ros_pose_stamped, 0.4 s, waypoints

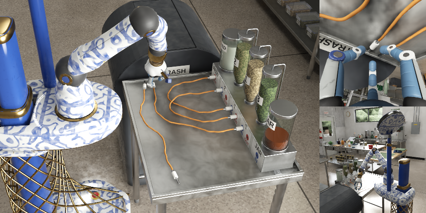R 362 287 51, -5 42 -91, -100 -10 1, 36, tips 0 -26 147, 23 13 147, -22 13 147. Base. Camera 310 -1308 1205, 4 77 -63, 100 -4 2
pose: {position: {x: 0.3619, y: 0.2870, z: 0.0511}, orientation: {x: -0.722, y: 0.657, z: 0.161, w: 0.141}}
gripper: {position: 0.0358}
thumb: {thumb_x: 0.0000, thumb_y: -0.0260, thumb_z: 0.1469}
index: {index_x: 0.0226, index_y: 0.0127, index_z: 0.1466}
middle: {middle_x: -0.0224, middle_y: 0.0127, middle_z: 0.1466}
base: {forward: 0.0000, left: 0.0000, turn_left: 0.000}

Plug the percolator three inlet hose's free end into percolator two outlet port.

pose: {position: {x: 0.3583, y: 0.2872, z: 0.0177}, orientation: {x: -0.711, y: 0.670, z: 0.159, w: 0.143}}
gripper: {position: 0.0263}
thumb: {thumb_x: 0.0000, thumb_y: -0.0200, thumb_z: 0.1469}
index: {index_x: 0.0191, index_y: 0.0112, index_z: 0.1466}
middle: {middle_x: -0.0183, middle_y: 0.0107, middle_z: 0.1466}
